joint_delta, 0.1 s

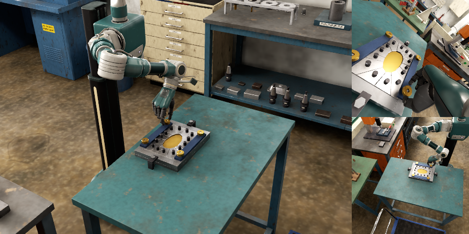R joints 107 47 -120 123 -98 105 -13, 416 -230 62, 0 0 -100, -7 -100 0, 19, tips 15 23 124, 15 71 125, 6 43 74, -10 40 66, -22 39 59. Torso joints 649. Base. Camera 1163 -1477 993, -41 74 -53, 88 48 -3

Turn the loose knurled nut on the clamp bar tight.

R536560455605320430262499i500500500m500501500r500500500l500500500 B500500500
